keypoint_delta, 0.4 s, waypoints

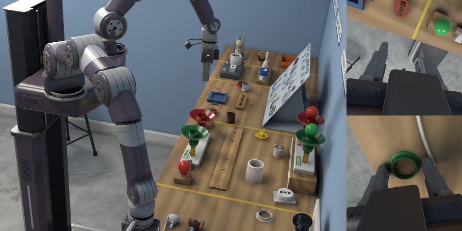R -39 975 990, 0 100 0, 96 0 -29, 62. L 183 803 1876, 0 100 0, -11 0 -99, 54. Base. Camera 1792, 3 47 88, 100 -5 0

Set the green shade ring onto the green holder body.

R501501500519500493479500505 L500500500 B500500500
